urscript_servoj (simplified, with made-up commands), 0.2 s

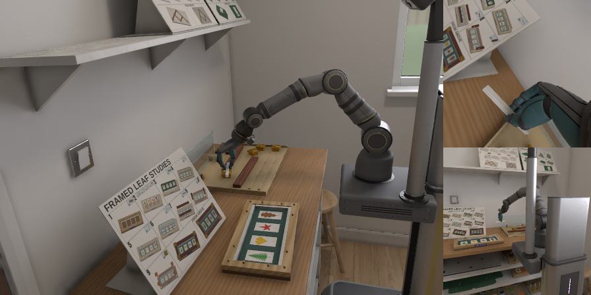R joints 0 31 23 87 -26 28 19, 593 168 134, 1 0 -100, 97 26 0, 6, tips 13 29 105, 18 47 106, 4 48 105. Torso joints 558. Base. Camera 170 1364 702, 32 -88 -36, -95 -32 -7
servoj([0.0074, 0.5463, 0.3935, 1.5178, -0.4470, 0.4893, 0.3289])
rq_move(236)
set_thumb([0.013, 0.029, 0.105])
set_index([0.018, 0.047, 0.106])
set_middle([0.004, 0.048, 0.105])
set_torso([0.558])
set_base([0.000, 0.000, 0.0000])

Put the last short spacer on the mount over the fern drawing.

servoj([0.0231, 0.5659, 0.5423, 1.5320, -0.4030, 0.4868, 0.1424])
rq_move(255)
set_thumb([0.013, 0.036, 0.103])
set_index([0.018, 0.041, 0.104])
set_middle([0.004, 0.045, 0.104])
